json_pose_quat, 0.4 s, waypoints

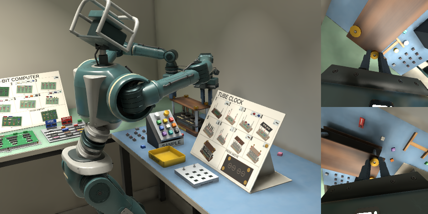R 547 31 955, 0 0 -100, 54 -84 0, 24. L 476 239 956, -1 0 -100, -88 -48 1, 22. Base. Camera -531 -1579 1512, 44 85 -28, 88 -47 -5
{"right": {"position": [0.547, 0.031, 0.955], "rotation": [0.000, -0.959, -0.282, 0.000], "gripper": 0.024}, "left": {"position": [0.476, 0.239, 0.956], "rotation": [0.001, 0.860, -0.509, -0.004], "gripper": 0.022}, "base": [0.000, 0.000, 0.000]}

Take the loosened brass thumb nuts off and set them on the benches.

{"right": {"rotation": [0.000, -0.988, 0.154, 0.000], "gripper": 0.032}, "left": {"rotation": [0.000, 0.562, -0.827, -0.004], "gripper": 0.037}, "base": [0.000, 0.000, -0.001]}
